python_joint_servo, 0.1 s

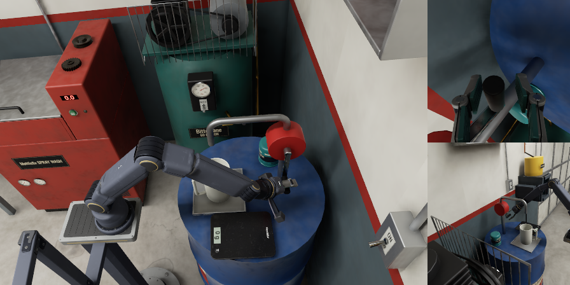R joints 11 39 8 95 -108 -28 12, 700 60 149, 59 46 -67, -75 0 -66, 45. Camera 535 -539 1073, -6 66 -75, 100 -1 -9
arm.servo_j([0.192, 0.677, 0.135, 1.653, -1.879, -0.488, 0.215])
arm.gripper.move(0.045)

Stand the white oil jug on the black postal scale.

pass
